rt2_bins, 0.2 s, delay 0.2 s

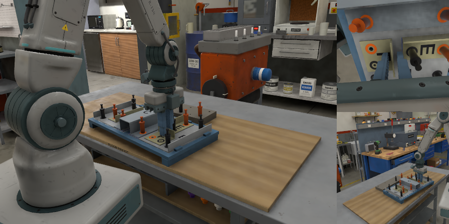R 384 -79 922, -2 0 -100, 94 -33 -1, 15. Camera -271 -437 1254, 83 44 -35, 45 -89 -5

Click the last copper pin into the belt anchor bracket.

0 128 128 145 128 128 128 221
